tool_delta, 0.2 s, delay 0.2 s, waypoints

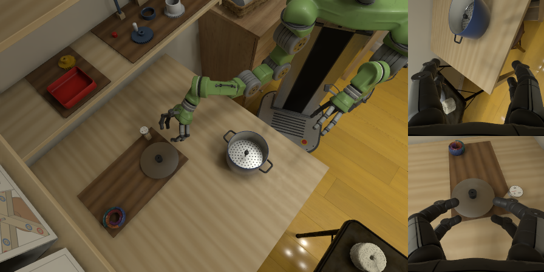R -183 931 432, -57 68 -47, -64 0 77, 57, tips 18 -36 136, 18 37 137, -18 36 137, -18 -36 137. L 427 881 445, -57 70 -42, 30 66 69, 126, tips 18 74 147, 18 -74 147, -18 -74 147, -18 74 147. Base. Camera 1079, -3 91 41, 100 4 0

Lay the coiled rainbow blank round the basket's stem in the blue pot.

R543579547493502506499t500500500i500500500m500500500r500500500 L500500500 B500500500
